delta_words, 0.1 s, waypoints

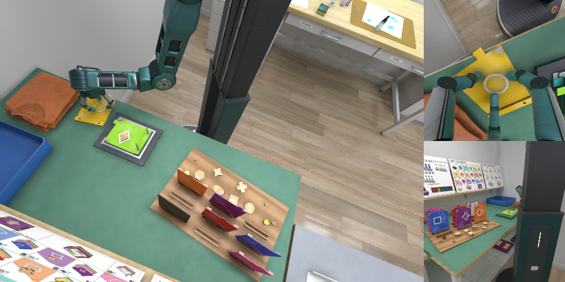R -365 845 560, -1 100 -1, 29 -1 -96, 51, tips 0 -33 152, 30 17 153, -29 17 153. Base. Camera 863, 14 89 44, 99 -15 0

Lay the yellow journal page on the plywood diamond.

R right 17 down 3 away 38 tipaway 1 cw 3 tipright 1 close 2t500499500i500500500m502499499 B500500500
